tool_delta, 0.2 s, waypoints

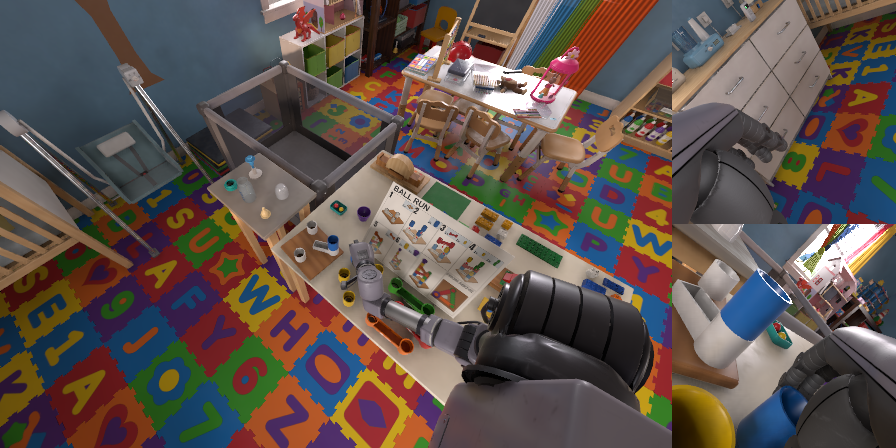R 77 882 417, 6 94 34, -21 -32 92, 38, tips 15 19 124, 23 72 125, 5 71 125, -11 40 65, -27 38 59. L -321 762 -290, -7 100 5, 98 6 17, 96, tips 15 12 123, 26 -105 124, 5 -106 125, -16 -106 122, -40 -102 103. Base. Head -56 58. Camera 924, 0 84 54, 100 0 0

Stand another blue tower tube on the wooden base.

R498505486500500500484t501515497i499492498m500493498r500500497l500500498 L500500500 B500500500
